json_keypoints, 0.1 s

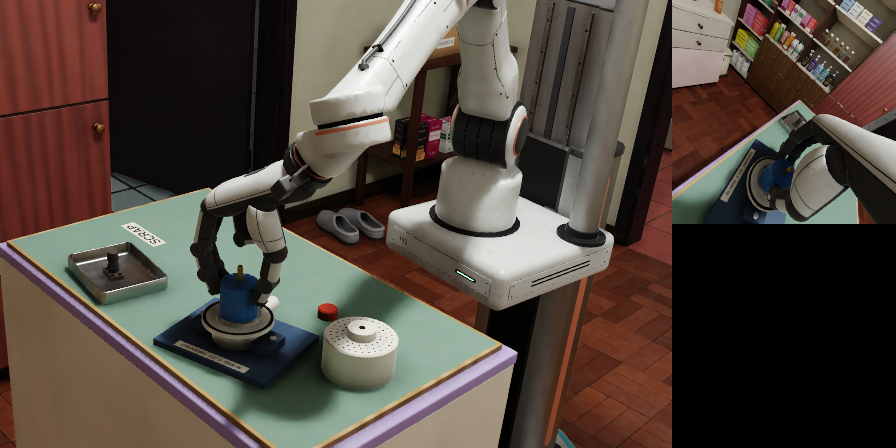R 666 126 102, 0 0 -100, 36 -93 0, 43, tips 21 33 176, 33 97 178, 9 98 178, -14 61 80, -31 59 72. Base. Camera 1233 981 671, -59 -69 -42, -78 62 8
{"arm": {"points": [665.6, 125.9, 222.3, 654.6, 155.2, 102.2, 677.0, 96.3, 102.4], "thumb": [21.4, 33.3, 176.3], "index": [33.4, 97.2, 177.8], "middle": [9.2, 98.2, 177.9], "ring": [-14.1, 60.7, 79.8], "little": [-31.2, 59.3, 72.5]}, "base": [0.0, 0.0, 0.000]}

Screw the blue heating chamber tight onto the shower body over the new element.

{"arm": {"points": [666.6, 126.9, 221.2, 664.7, 150.3, 101.1, 666.7, 102.1, 101.4], "thumb": [23.7, 60.0, 169.4], "index": [31.6, 84.3, 174.7], "middle": [8.8, 84.1, 173.0], "ring": [-14.4, 60.4, 79.2], "little": [-30.7, 59.3, 72.5]}, "base": [-0.2, 0.0, 0.000]}
